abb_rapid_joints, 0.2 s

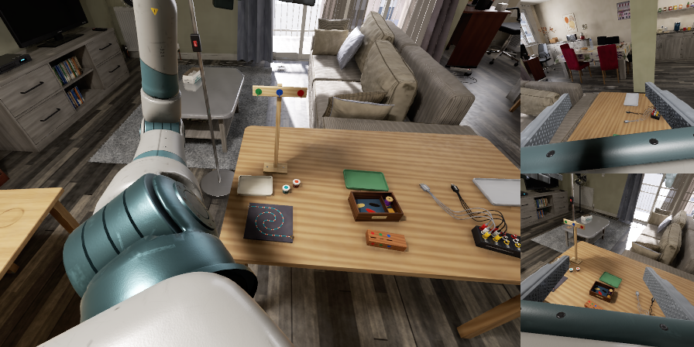R joints 69 22 -16 108 -91 87 -3, 606 -40 1282, 24 91 -35, 97 -26 0, 128. L joints 25 65 50 120 -89 88 6, 469 540 1331, 94 -29 -17, -30 -95 1, 128. Torso joints 668. Camera 98 72 1399, 38 62 -69, 85 -53 0
T_ROB_R: MoveAbsJ [68.6,21.6,-16.2,108.1,-90.7,87.2,-3.2], vmax, fine, tool0;
T_ROB_R: g_MoveTo 128.0;
T_ROB_L: MoveAbsJ [25.0,64.7,49.9,119.6,-89.2,88.0,6.3], vmax, fine, tool0;
T_ROB_L: g_MoveTo 128.0;
Set_torso [668.4];

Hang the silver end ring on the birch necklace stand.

T_ROB_R: MoveAbsJ [68.6,21.6,-16.2,108.0,-90.6,87.2,-3.2], vmax, fine, tool0;
T_ROB_L: MoveAbsJ [24.8,64.5,50.2,119.7,-89.3,88.2,6.3], vmax, fine, tool0;
